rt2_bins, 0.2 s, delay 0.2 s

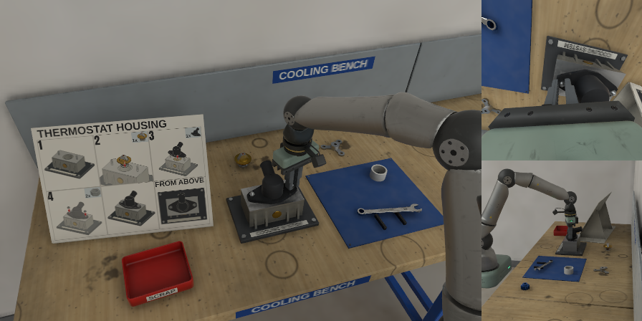R 514 164 951, 0 0 -100, -30 95 0, 12. Camera -142 477 1657, 73 -19 -66, -26 -96 -1

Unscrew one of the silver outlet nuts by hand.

0 128 127 128 128 128 216 255
